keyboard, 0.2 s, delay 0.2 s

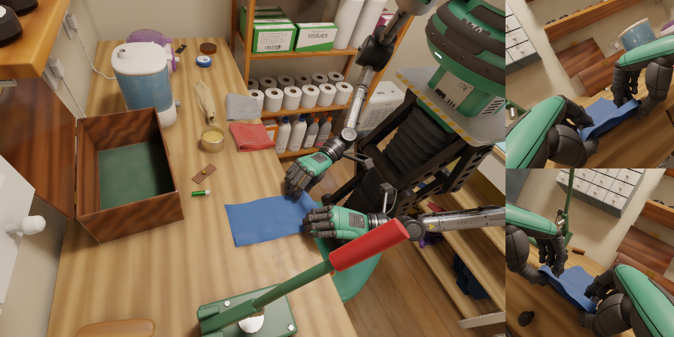R 189 600 396, -39 79 -47, -69 -59 -42, 13, tips 15 31 124, 21 60 126, 4 60 126, -13 60 122, -27 63 109. L 217 601 314, -58 79 19, 81 59 1, 6, tips 16 -41 121, 21 -59 123, 4 -65 124, -12 -62 122, -28 -64 109. Base. Camera 614, 7 78 63, 100 -10 0

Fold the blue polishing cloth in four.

R> d1 r1 l1 x13 thumb 0 3 0 index 0 -4 0 middle 0 -4 0 ring 0 -4 0 little 0 -4 0 L> d1 r1 x6 thumb 0 -1 0 index 0 2 0 middle 0 1 0 ring 0 1 0 little 0 1 0
